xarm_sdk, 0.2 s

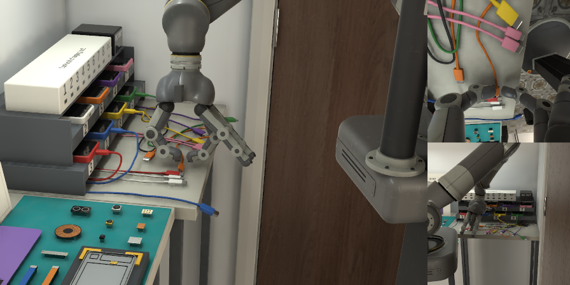R 246 444 867, -21 2 -98, -33 -94 5, 8, tips 0 -17 158, 30 124 158, 0 15 160, -30 125 157. Base. Camera -944 607 1415, 90 -17 -39, -17 -99 4
arm.set_servo_cartesian([245.7, 443.5, 866.8, 176.9, 11.8, -20.1])
arm.set_gripper_position(46)
arm.move_thumb(0.0, -16.9, 157.8)
arm.move_index(30.3, 124.2, 157.5)
arm.move_middle(0.0, 14.6, 160.0)
arm.move_ring(-30.3, 124.7, 156.7)
base.move(0.0, 0.0, 0.0)

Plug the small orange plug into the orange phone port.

arm.set_servo_cartesian([236.6, 446.3, 875.5, 176.9, 11.8, -20.0])
arm.set_gripper_position(47)
arm.move_thumb(0.0, -17.1, 157.9)
arm.move_index(30.3, 124.5, 156.2)
arm.move_middle(0.0, 14.3, 160.0)
arm.move_ring(-30.3, 124.3, 157.0)
base.move(0.1, 0.0, 0.0)
